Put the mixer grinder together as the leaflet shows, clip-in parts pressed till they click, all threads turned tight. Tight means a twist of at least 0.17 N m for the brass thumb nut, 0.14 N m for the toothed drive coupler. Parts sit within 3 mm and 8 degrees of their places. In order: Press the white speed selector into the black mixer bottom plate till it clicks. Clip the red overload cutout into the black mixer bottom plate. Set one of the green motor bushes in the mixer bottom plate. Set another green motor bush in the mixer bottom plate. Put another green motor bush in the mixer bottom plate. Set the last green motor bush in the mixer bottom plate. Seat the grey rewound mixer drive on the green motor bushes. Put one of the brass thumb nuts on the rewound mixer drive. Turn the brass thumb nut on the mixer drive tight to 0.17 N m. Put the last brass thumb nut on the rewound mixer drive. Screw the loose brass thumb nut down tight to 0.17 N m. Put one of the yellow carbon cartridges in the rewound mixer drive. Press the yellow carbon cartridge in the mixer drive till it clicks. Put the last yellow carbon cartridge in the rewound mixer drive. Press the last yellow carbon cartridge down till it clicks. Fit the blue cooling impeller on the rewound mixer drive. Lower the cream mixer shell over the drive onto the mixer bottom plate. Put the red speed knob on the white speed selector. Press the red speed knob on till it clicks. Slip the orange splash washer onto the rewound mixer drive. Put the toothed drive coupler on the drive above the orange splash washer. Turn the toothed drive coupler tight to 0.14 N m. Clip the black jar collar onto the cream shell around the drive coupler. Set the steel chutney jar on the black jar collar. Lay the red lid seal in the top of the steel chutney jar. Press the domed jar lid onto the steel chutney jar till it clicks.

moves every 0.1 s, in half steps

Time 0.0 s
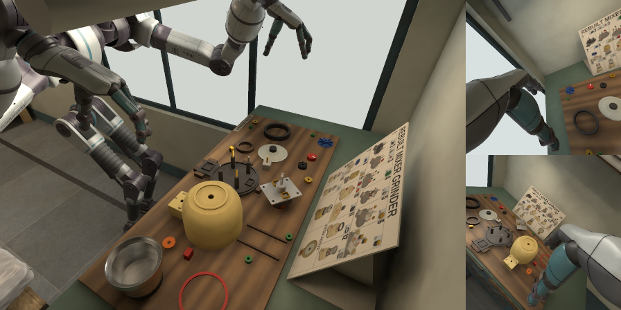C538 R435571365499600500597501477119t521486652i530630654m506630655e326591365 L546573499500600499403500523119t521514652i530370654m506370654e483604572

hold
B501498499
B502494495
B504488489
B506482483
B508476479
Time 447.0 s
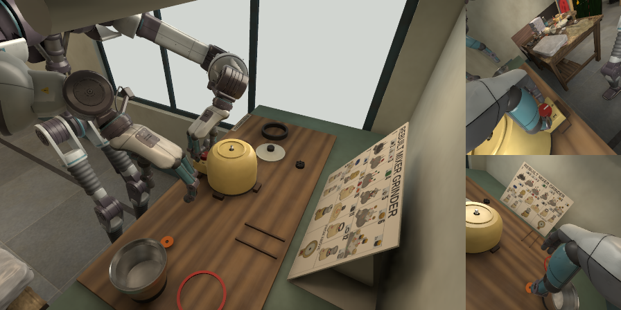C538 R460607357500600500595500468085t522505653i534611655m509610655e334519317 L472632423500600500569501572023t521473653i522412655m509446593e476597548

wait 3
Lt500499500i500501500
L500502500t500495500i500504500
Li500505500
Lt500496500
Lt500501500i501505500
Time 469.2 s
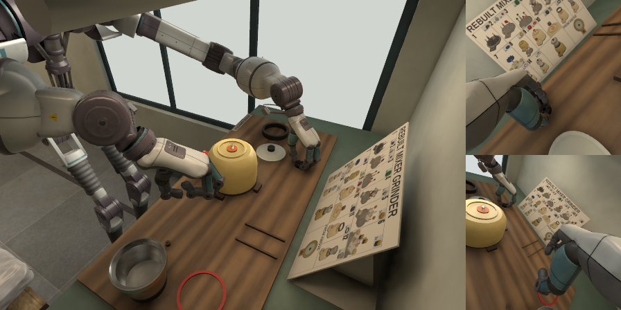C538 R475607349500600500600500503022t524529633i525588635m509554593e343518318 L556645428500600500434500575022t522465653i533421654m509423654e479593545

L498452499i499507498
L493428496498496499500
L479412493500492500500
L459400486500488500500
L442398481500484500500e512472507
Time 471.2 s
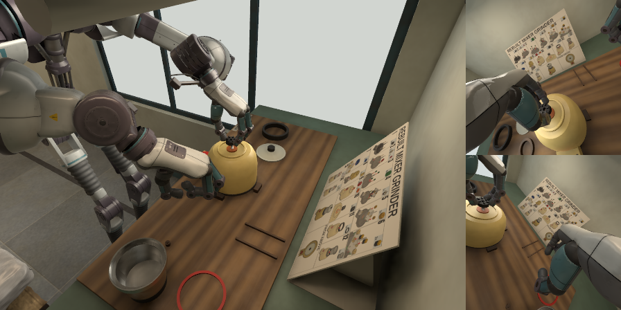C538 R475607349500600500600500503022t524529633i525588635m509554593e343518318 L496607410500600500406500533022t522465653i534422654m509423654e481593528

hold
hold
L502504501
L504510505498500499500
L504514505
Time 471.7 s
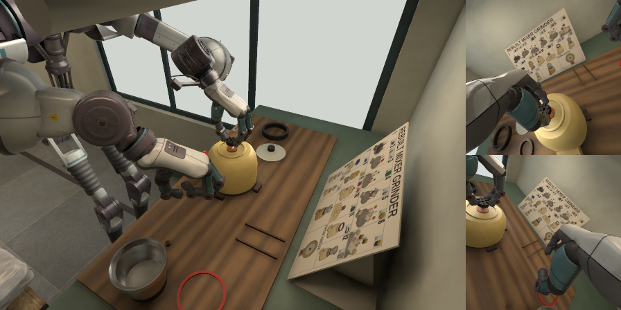C538 R475607349500600500600500503022t524529633i525588635m509554593e343518318 L496608410500600499406500534022t521465653i533422654m509423654e480593528

L502514501
L500512500
L500510500
L500506500
hold
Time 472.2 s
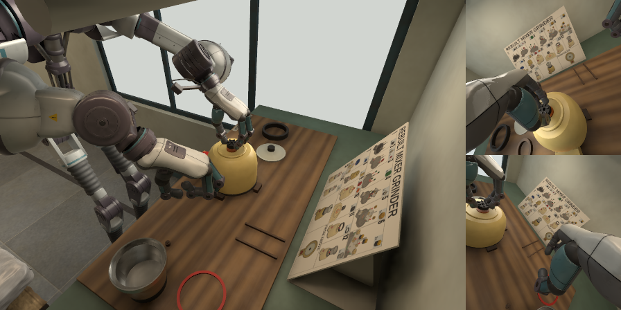C538 R475607349500600500600500503022t524529633i525588635m509554593e343518318 L496610411500600499406501534022t521465653i533422654m509423654e480594529

hold
hold
L500504500t501486497
L501506498
L501506498
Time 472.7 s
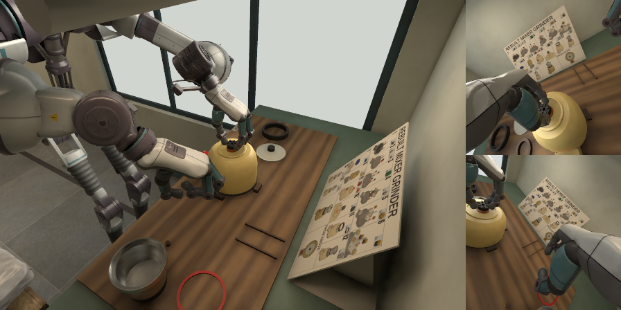C538 R475607349500600500600500503022t524529633i525588635m509554593e343518318 L496611410500600499406501534022t521465653i533422654m509423654e479595529

hold
L500504500
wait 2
L500504500499538502500
L501506498499576502500t502487497i499505498m500507498e511474570
L502506501499596502500t502488497m500506498
L502504501499596502500
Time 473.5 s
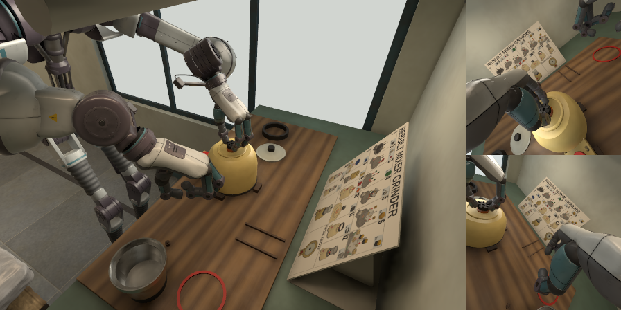C538 R475607349500600500600500503022t524529633i525588635m509554593e343519318 L496611410500600500427500568022t521465653i533422654m509423654e481590539

L501506498499598502500i499505499
L501506498498598503500t500489498
L501504498498596503500
L501506498498594503500m500505499
L501506498498594503500
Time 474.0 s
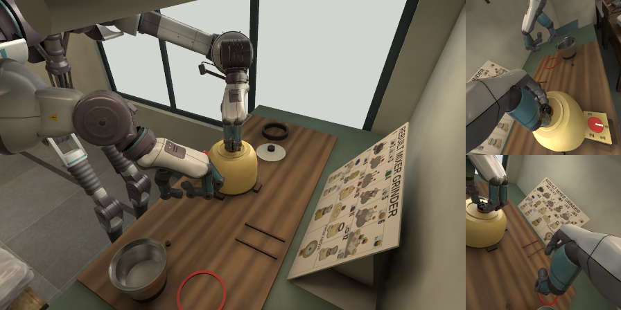C538 R475607349500600500600500503022t524529633i525588635m509554593e343519318 L496611410500600500500500600022t522466653i533422654m509423654e484584545

L501506498501596503500
L499506497501598503500
L499506497501598503500
L500506500501598503500
L500504500502594501500
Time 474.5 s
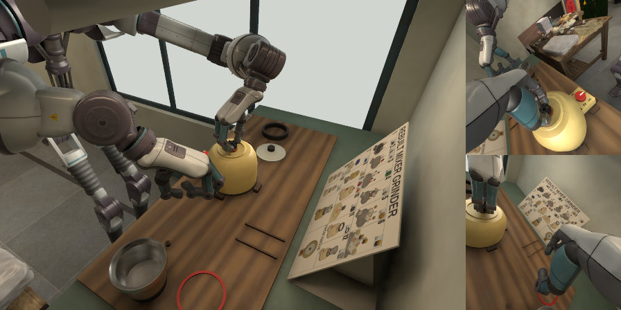C538 R475607349500600500600500503022t524529633i525588635m509554593e343519318 L496611410500600499574500567022t522465653i533422654m509423655e486581528

L498504499502564501500e505478434
hold
L500504500502506501500
hold
hold
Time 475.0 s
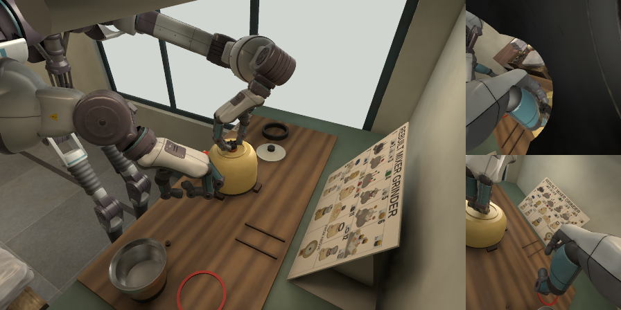C538 R475607349500600500600500503022t524529633i525588635m509554593e343518318 L496611410500600500590500544022t522466654i533422654m509424655e487578520

Lt499494498i500503499m500503499
Lt500499500i500501500m500501500
Lt500501500i500499500m500499500
hold
Lt500501500i500498500m500498500
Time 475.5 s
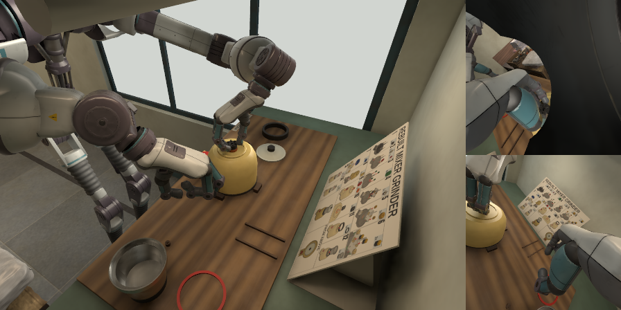C538 R475607349500600500600500503022t524529633i525588635m509554593e343518318 L496611410500600500590500544026t522468654i533421654m509422655e487578520

hold
Lt500504500i500495500m500495500
Lt500503500m500493500
Lt500501500i500497500m500495500
Lt500499500
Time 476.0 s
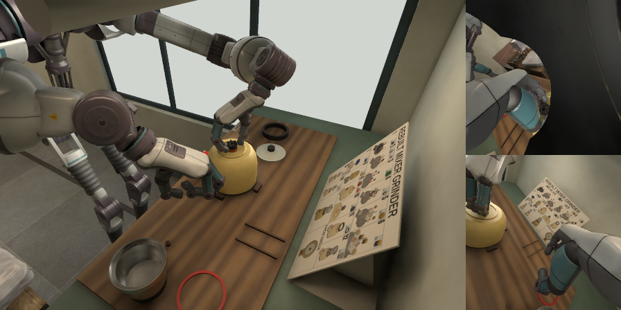C538 R475607349500600500600500503022t524529633i525588635m509554593e343518318 L496612410499600500590500544034t522470654i533416654m509415655e487578520

L500500500500480500500
L500500500499440497500
L498498503499408497500
L499498506499398497500
L500496504498400499500e491508589
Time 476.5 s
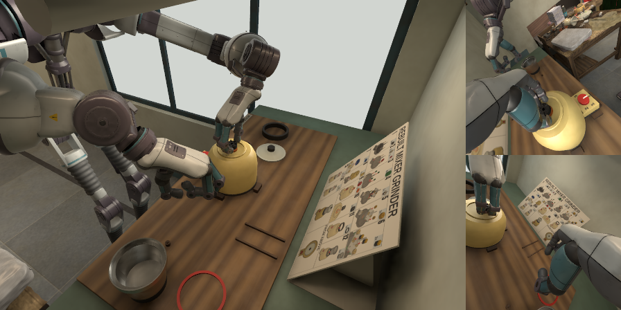C538 R475606349500600500600500503022t524529633i525588635m509554593e343518318 L496611410501600502549498587034t522470654i533416654m509415655e486581534

L500500500497406498500t499499499
L499502497497412498500
L498502499497418498500
L498498499497418498500
L500498500498416499500
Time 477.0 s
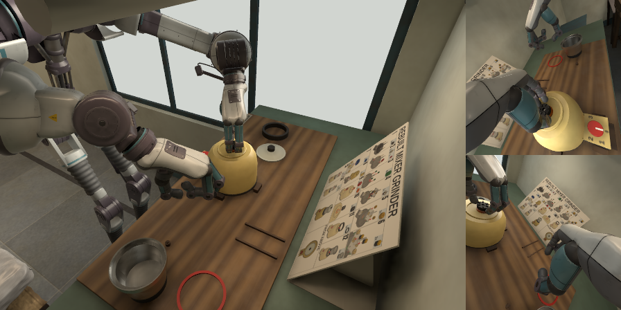C538 R475607349500600500600500503022t524529633i525588635m509554593e343518318 L496611410500600501477499597033t521469653i533416654m509415655e484583546

L500500500498412499500
L500500500499408497500
L498500499499400497500
L499500497500390496500
L501498498502386497500e491528397
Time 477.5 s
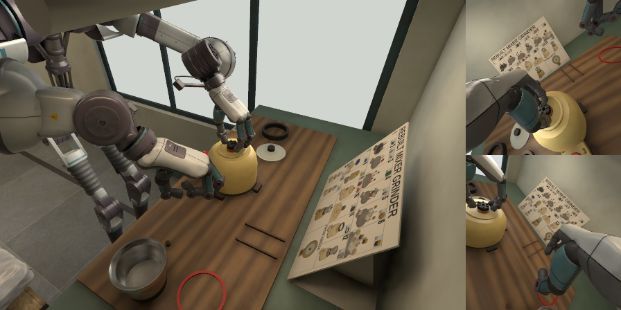C538 R475607349500600500600500503022t524529633i525588635m509554593e343518318 L496611410499600499416500555033t521469653i533416654m509415655e481591536

L499498497502388497500
L499498497502402497500e506484403
L497500498504430497500e536420440
L502496501504452497500e556372469
L504496505503460499500e550364475
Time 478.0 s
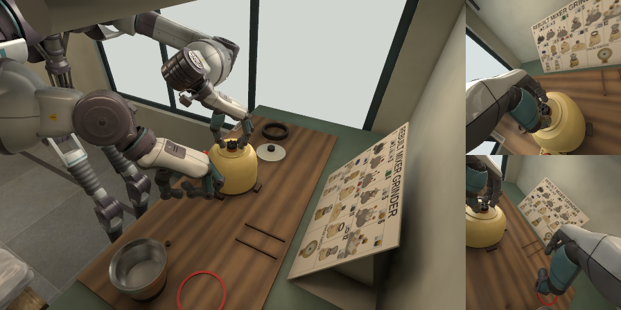C538 R475606348500600500600500503022t524529633i525588635m509554593e343518318 L496611410500600499402500483033t521469653i533416654m509415655e486581518

L502500505502454501500e540364465
L502496501500448500500e531364453
L501496498500438500500e520366440
L500500500502422501500e507372426
L502494501502422501500e497394427
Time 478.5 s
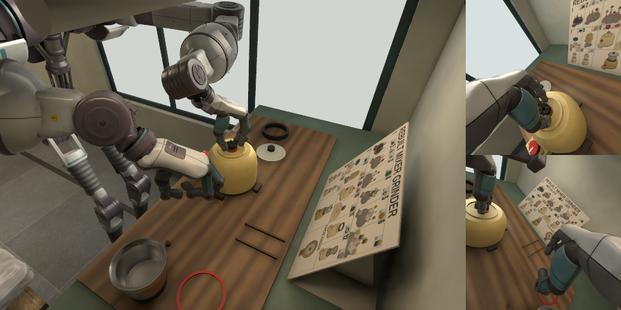C538 R475607349500600500600500503022t524529633i525588635m509554593e343519318 L496612410501600499425500434033t521469653i533416654m509415655e492548506

L503492499502450501500
L500498500e496480482
hold
hold
Lt500501500m500501499
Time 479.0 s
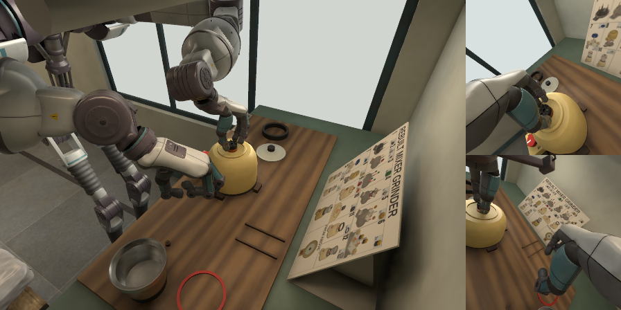C538 R475607349500600500600500503022t524529633i525588635m509554593e343518318 L496611411500600500435500424034t521470653i533416654m509415655e492540500

Li500504500m500505500
hold
Li500505500m500504500
Li500505500m500505500
Li500505500m500505500
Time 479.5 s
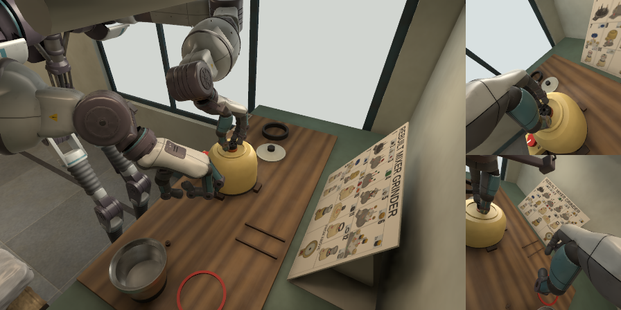C538 R475607349500600500600500503022t524529633i525588635m509554593e343518318 L496611410500600500435500424028t521470653i534422655m509422655e492541500

Li500505500m500505500
Lt501498500i500501500m500501499
Lt501494499i500502499m500502498
Lt501490498i499503498m500503498
L498500499500504500500t501490498i499504498m500504498
L499502497500538500500t500494499i499504499m500504499
L501502498500582500500e513466555
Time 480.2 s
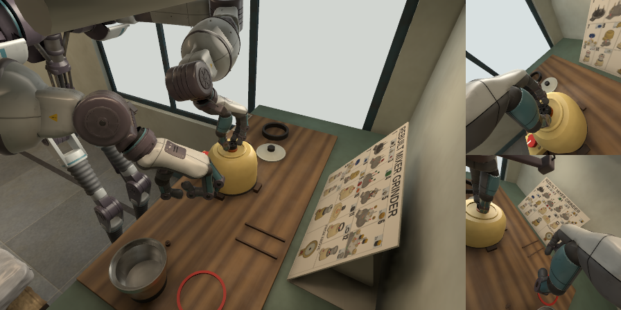C538 R475607349500600500600500503022t524529633i525588635m509554593e343518318 L496611410500600500429500430024t521467652i534423654m509423654e492540502

L500502500500612500500
L497502501499620502500t501493499i499505499m500505498e515458605
L497504501499620502500t501492499m500505498
L498504499498620503500t501491498i499506498e505476622
L497504501498616503500
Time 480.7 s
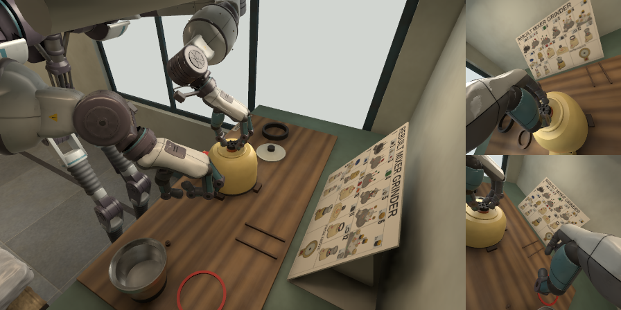C538 R475607349500600500600500503022t524529633i525588635m509554593e343519318 L496611410501600502403500523023t521467653i533423654m509424654e495531526

L499502502498610503500e495488607
L499504502496600503500
L499504502496592503500e492488567
L499504502498580503500
L499504502500572504500
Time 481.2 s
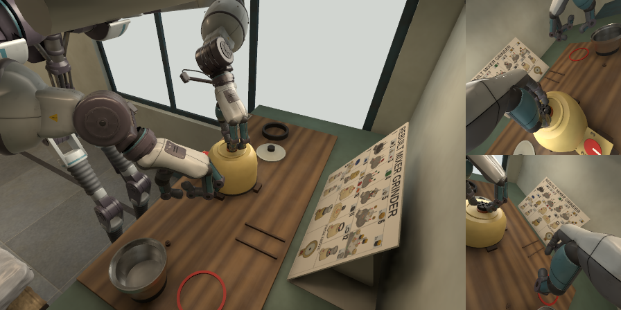C538 R475607349500600500600500503022t524529633i525588635m509554593e343519318 L496611410502600501453500588023t522467652i533423654m509423654e493527544

L499504502500564504500
L499504502498558503500
L499502502498554503500t500492499m500506498e500504500
L501504503501552503500
L501504503501554503500
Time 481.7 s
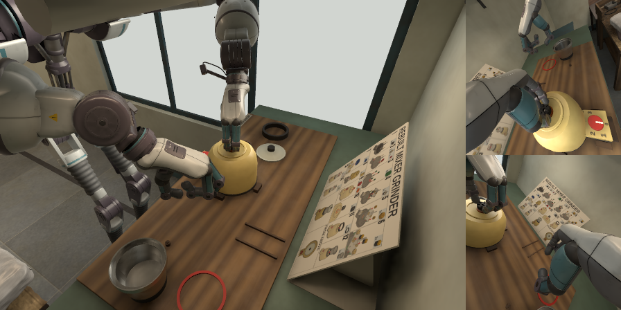C538 R475607349500600500600500503022t524529633i525588635m509554593e343518318 L496611410502600500502500600024t521467653i533423654m509423654e493527545

L499504502501558503500
L499504502503564504500
L501504503503572504500e505550459
L501504503503582504500
L499504502501588503500
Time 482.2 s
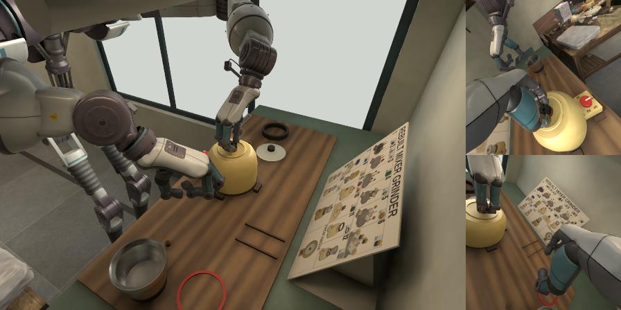C538 R475606349500600500600500503022t524529633i525588635m509554593e343518319 L496611410501600499557500582023t521467653i533423654m509423654e494539538

L499504502501566503500e503526437
L500504500503532502500
hold
hold
hold
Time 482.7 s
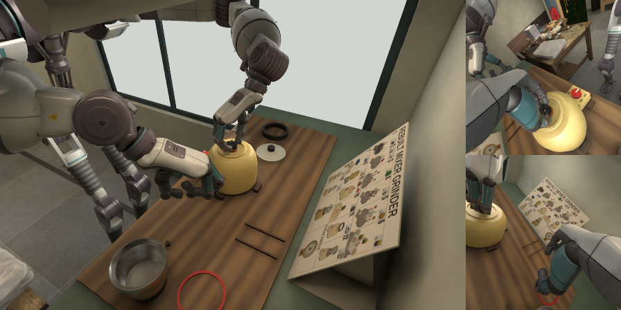C538 R475607349500600500600500503022t524529633i525588635m509554593e343518319 L496611410501600500579499562023t521467653i533423654m509424654e495541530

Lt500495499i500503499m500503499
Lt500499500i500501500m500501500
Lt500501500i500499500m500499500
hold
Lt500501500i500499500m500499500
Lt500501500i500499500m500499500
Lt500504500i500496500m500496500
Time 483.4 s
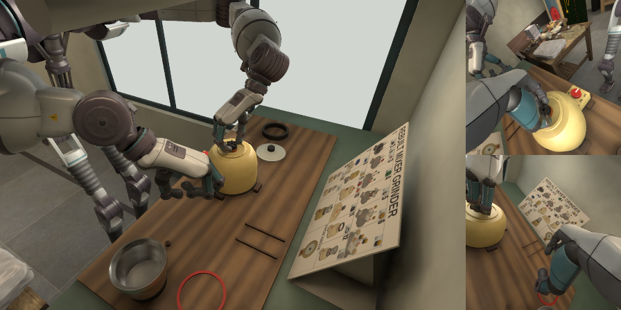C538 R475607349500600500600500503022t524529633i525588635m509554593e343518319 L496612410501600500579499562027t521469653i534421654m509422654e495542530

Lt500503500
Lt500501500m500497500
Lt500498500i500498500m500497500
L500498500500486500500t500497500i500498500m500497500
L500498500500452500500i500498500
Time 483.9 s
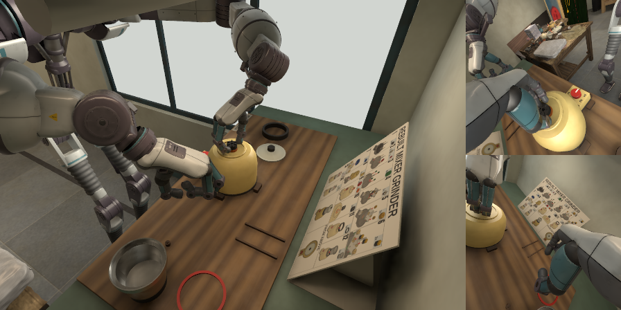C538 R475607349500600500600500503022t524529633i525588635m509554593e343518319 L496612410501600500578499562033t521471653i534417654m509417654e495541531

L502498501498422499500e498468570
L501498503498414499500
L499496502498420499500
L498498499498430499500e494444536
L498500499497438498500
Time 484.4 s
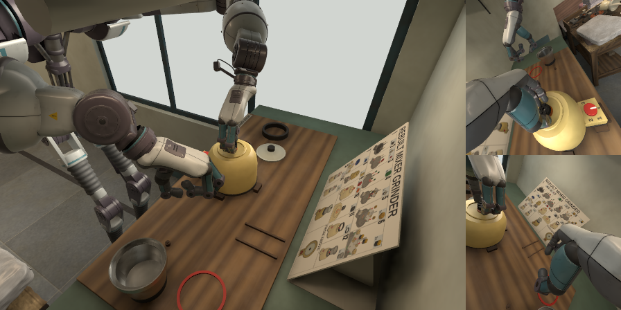C538 R475606349500600500600500503022t524529633i525588635m509554593e343518318 L496611410500600501521499598033t521469653i534416654m509415654e494531544

L500500500498444499500
L500500500498446499500
L500500500498448499500e497466496
L499500502498446499500
L500500500500442500500
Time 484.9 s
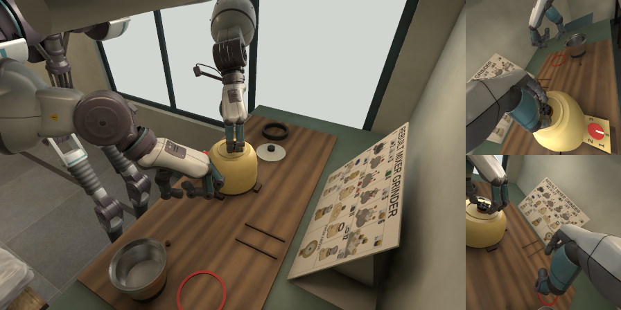C538 R475607349500600500600500503022t524529633i525588635m509554593e343518318 L496611410500600500474500597033t521469653i534416654m509415654e493522545

L500500500501434498500
L501500498501426498500e505514471
L498500499501416498500
L501498498501404498500e508510433
L498500499501394498500
